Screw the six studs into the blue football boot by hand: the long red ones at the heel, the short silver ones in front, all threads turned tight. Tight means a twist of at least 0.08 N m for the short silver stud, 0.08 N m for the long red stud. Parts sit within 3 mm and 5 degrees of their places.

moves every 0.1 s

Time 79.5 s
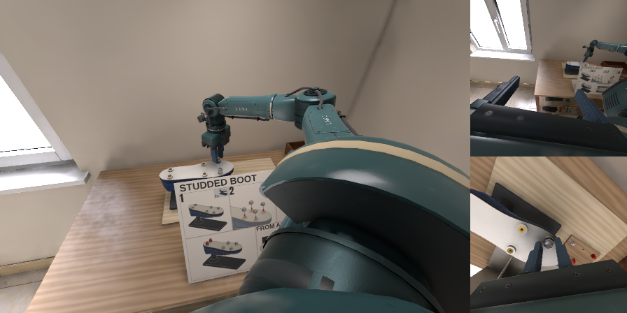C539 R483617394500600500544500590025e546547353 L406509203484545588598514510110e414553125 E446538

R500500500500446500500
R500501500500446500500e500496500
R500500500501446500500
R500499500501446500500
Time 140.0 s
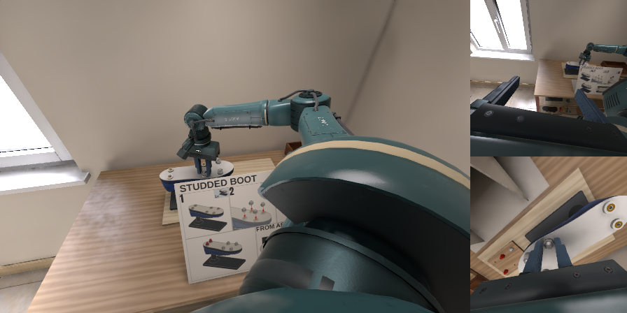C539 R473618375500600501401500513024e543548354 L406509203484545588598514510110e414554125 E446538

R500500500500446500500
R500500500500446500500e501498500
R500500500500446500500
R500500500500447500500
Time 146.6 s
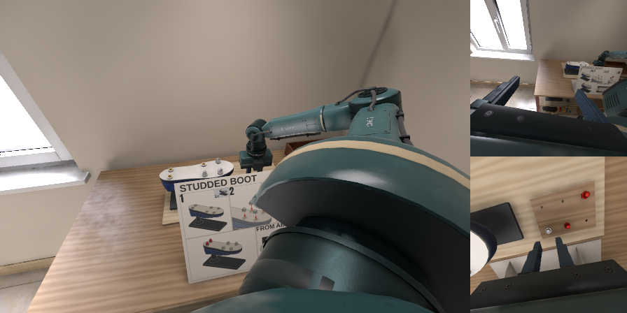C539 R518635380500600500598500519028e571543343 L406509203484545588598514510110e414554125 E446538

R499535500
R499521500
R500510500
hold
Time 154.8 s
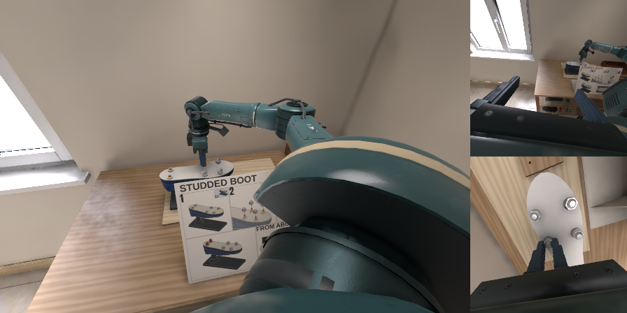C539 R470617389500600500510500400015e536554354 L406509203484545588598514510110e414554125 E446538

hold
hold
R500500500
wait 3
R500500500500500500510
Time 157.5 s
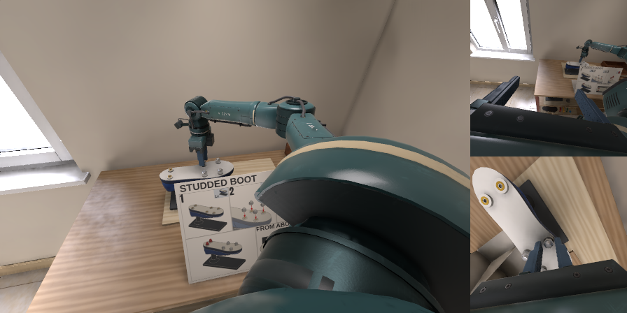C539 R470617389500600500506500600025e536553354 L406509203484545588598514510110e414554125 E446538

R500500500501446500500
R500500500501446501500
R500500500500446501500
R500501500500446500500
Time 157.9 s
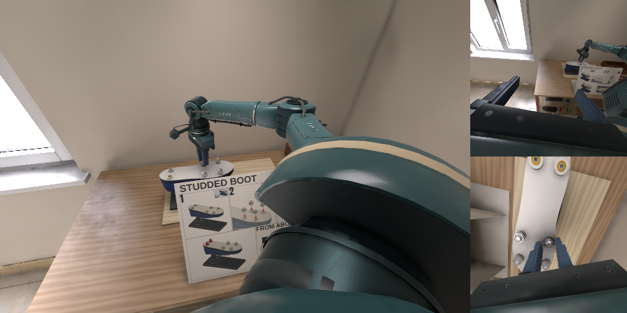C539 R470617389500600500432500574025e536553354 L406509203484545588598514510110e414554125 E446538

R499501500501447500500
R500500500501446500500
R500500500500446500500
R500500500500446500500e499495501
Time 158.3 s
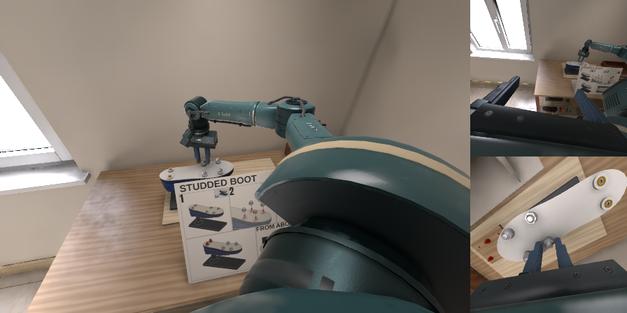C539 R470617389500600500400500503025e535553354 L406509203484545588598514510110e414554125 E446538

R500500500500446500500
R500500500501447501500
R500500500500464500500
R500500500500485500500
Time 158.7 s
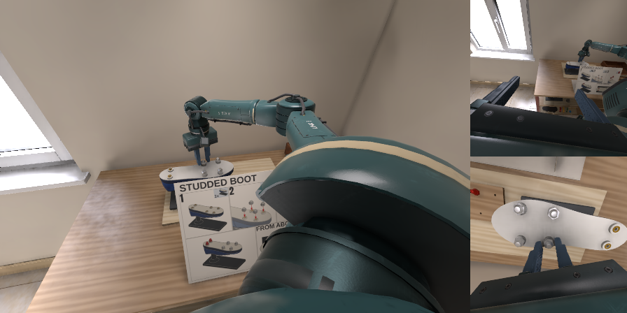C539 R470617390500600500417500444025e535552354 L406509203484545588598514510110e414553125 E446538

hold
hold
R501500500500500500486
hold
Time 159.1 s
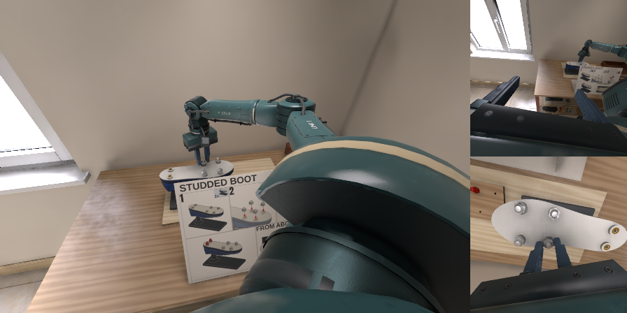C539 R470617389500600500418500443019e536552354 L406509203484545588598514510110e414553125 E446538

hold
hold
R500500500500502500500
R500500500500519500494
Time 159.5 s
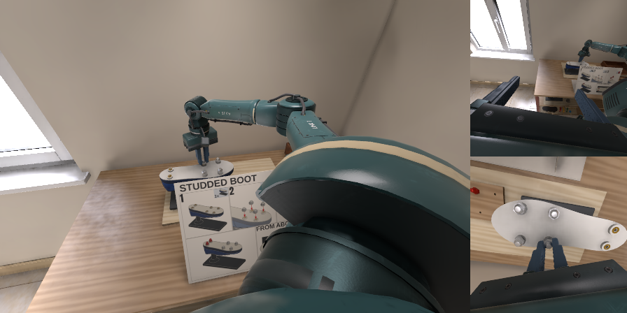C539 R470617389500600500415500447016e536552354 L406509203484545588598514510110e414553125 E446538

R500500500500541499500
R500500500499553499500
R500500500499556500500
R500500500500556500500
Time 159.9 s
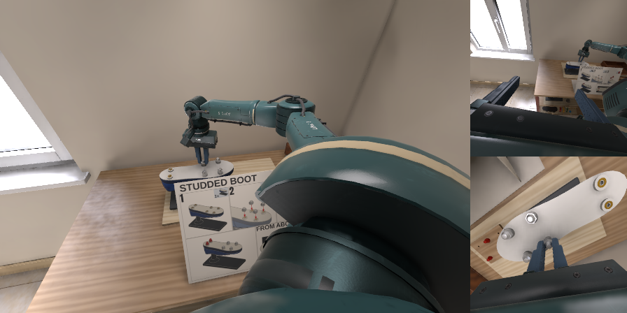C539 R470617389500600500402500521015e535552354 L406509203484545588598514510110e414553125 E446538

R500500500500556500500
R500500500499556500500
R500500500499556500500
R500500500499557499500
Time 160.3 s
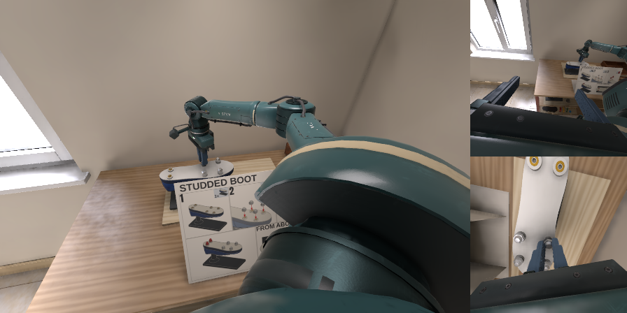C539 R470617389500600500451500587015e536553354 L406509203484545588598514510110e414553125 E446538

R500500500500557499500
R500500500500556500500e499498501
R501500500499556500500
R501500500499556500500
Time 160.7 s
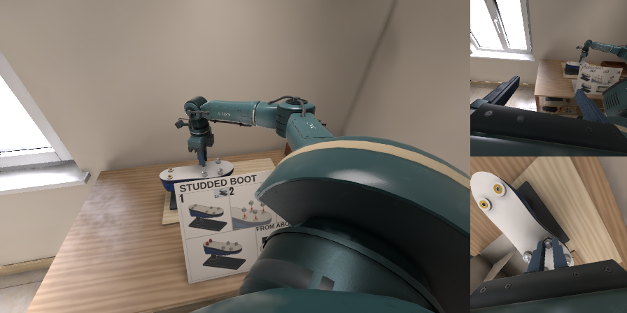C539 R470617389500600500531500595015e536553354 L406509203484545588598514510110e414554125 E446538

R500500500499557500500
R500500500499556499500
R500500500499556499500
R500500500500556500500
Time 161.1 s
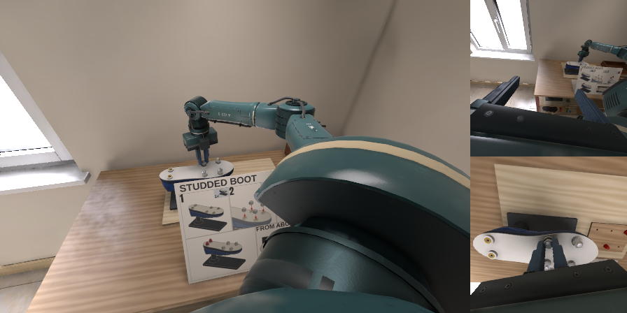C539 R470617389500600500592500540015e535554354 L406509203484545588598514510110e414554125 E446538

R500500500500556500500
R500500500499556500500
R500500500499557500500
R500500500499556499500
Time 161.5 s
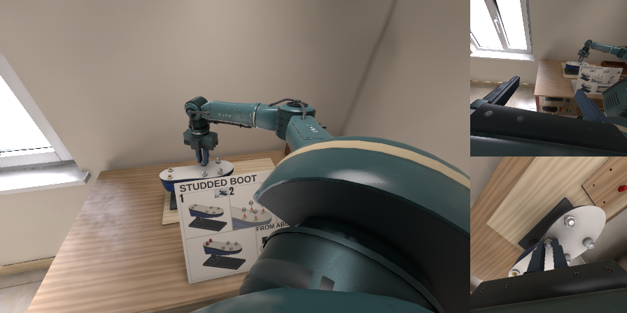C539 R470617389500600500591501458015e536555354 L406509203484545588598514510110e414554125 E446538

R500500500499555499500e499498500
R500500500499556500500
R500500500500556500500
R500500500500538500500
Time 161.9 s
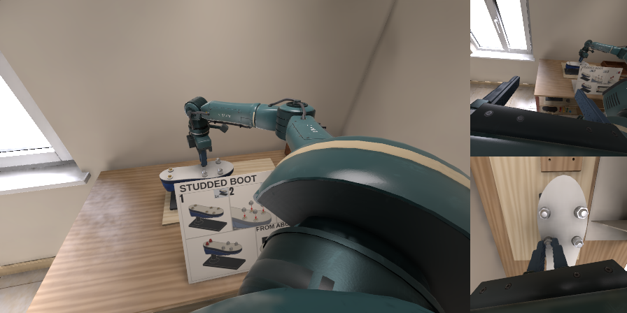C539 R470618389500600501534501406015e536555354 L406509203484545588598514510110e414554125 E446538

R500500500500515500500
hold
hold
R500500500500500500510
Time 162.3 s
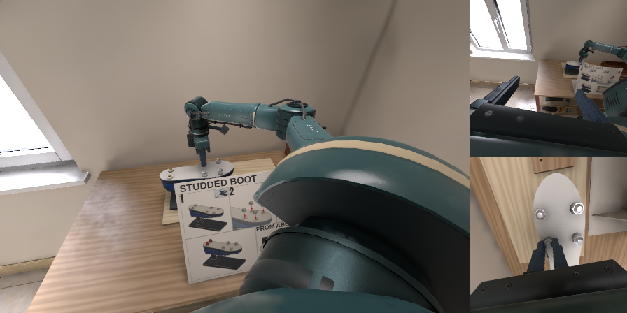C539 R470618389500600501528501404015e536555354 L406509203484545588598514510110e414554125 E446538

R500500500500500500509
hold
hold
R500500500500498500500
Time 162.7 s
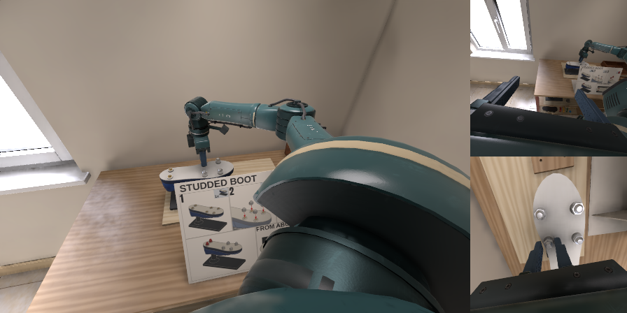C539 R470618389500600501528501404024e536555354 L406509203484545588598514510110e414554125 E446538

R500500500500482500500
R500500500500461500500
R500500500500449500500
R500500500500446500500
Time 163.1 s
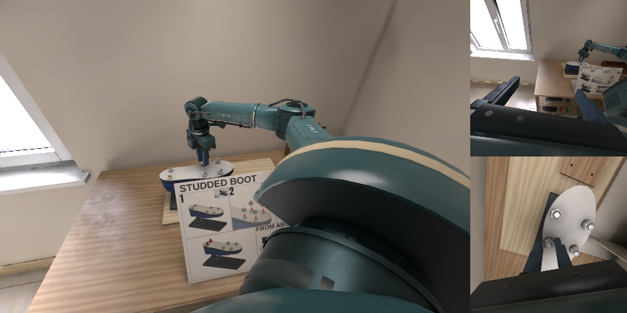C539 R470618389500600500576500436024e536555354 L406509203484545588598514510110e414554125 E446538

R500500500501446500500
R500500500501446501500
R500500500501446501500
R500500500500446500500
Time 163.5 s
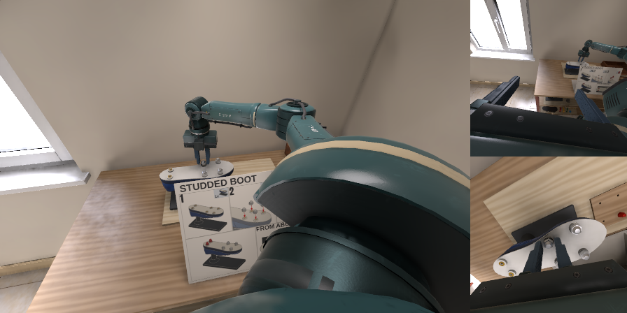C539 R470618389499600500599501510024e536554354 L406509203484545588598514510110e414554125 E446538

R500500500500446500500
R500500500501446500500e500495501
R500500500501447500500
R500500500500446500500
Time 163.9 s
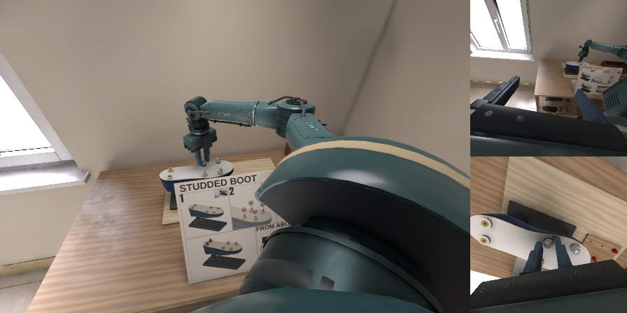C539 R470617389500600500561500579024e535553354 L406509203484545588598514510110e414554125 E446538

R500501500500446500500
R500500500500446501500
R500500499501446501500
R500500500501446500500
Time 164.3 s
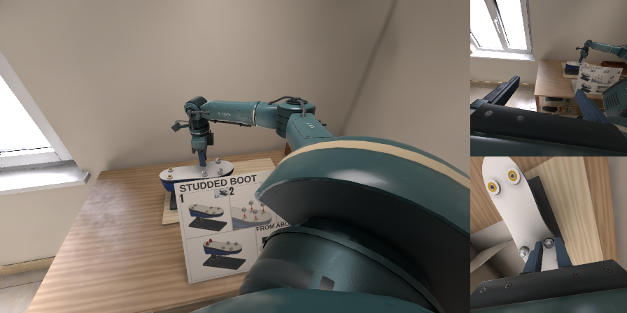C539 R470618389500600500486500599024e536553354 L406509203484545588598514510110e414554125 E446538

R501500500501446500500
R500500500500446500500
R500500500500446500500
R500500500500446500500
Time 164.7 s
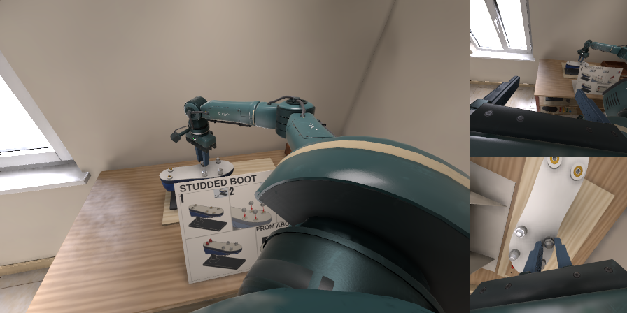C539 R470617389500600500419500558024e535553354 L406509203484545588598514510110e414554125 E446538

R500500500500445500500
R500500500500446500500
R500500500501446501500
R500500500501447501500e501495501
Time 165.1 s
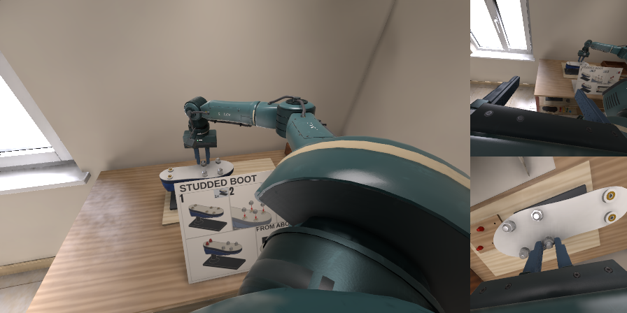C539 R470618389500600500402500482024e536553354 L406509203484545588598514510110e414554125 E446538

R500500500500446500500
R500499501500448500500
R500500500500464500500
R500500500500485500500
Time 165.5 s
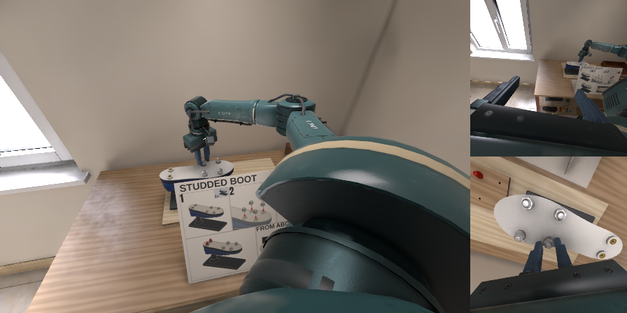C539 R470617389500600500430500428024e535552354 L406509203484545588598514510110e414554125 E446538

hold
hold
R500501500500501500487
hold
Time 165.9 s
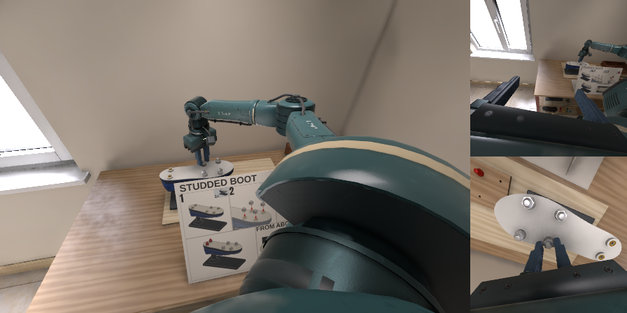C539 R470617389500600500431500427023e535552354 L406509203484545588598514510110e414554125 E446538

R500500500
hold
R500500500500501500500
R500500500500519500494
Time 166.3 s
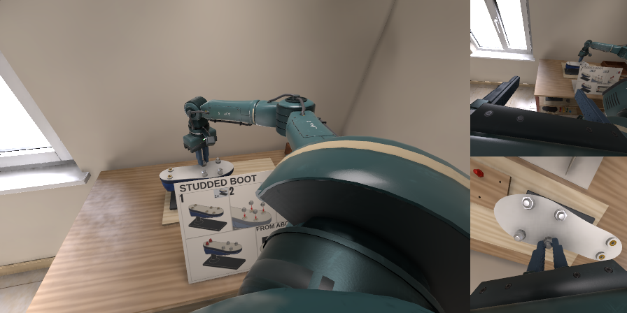C539 R470618389500600500428500430016e535552354 L406509203484545588598514510110e414554125 E446538

R500500500500541500500
R500500500500553500500
R500500500499555499500
R500500500499556499500
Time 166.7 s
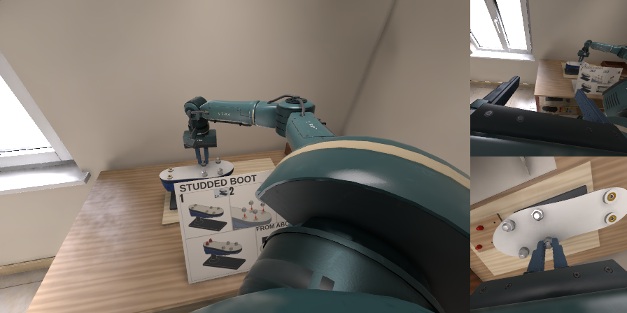C539 R470618389500600500400500500016e535552354 L406509203484545588598514510110e414554125 E446538

R500500500500556500500
R500500500500556500500
R500500500499557500500
R500500500499556500500
